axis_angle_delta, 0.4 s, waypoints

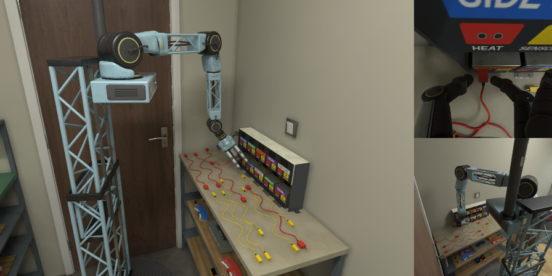R 642 396 66, 55 9 -83, 17 -99 1, 36, tips 0 -33 174, 30 125 156, 0 26 176, -30 126 156. Base. Camera 285 -1076 737, 11 94 -34, 99 -11 2

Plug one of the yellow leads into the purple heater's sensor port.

position: 0.0 0.0 0.0; gripper: 3.0; thumb: 0.0 0.4 0.1; index: 0.0 0.2 -0.2; middle: 0.0 -0.1 0.2; ring: 0.0 0.2 -0.2
base: 0.0 0.0 0.0
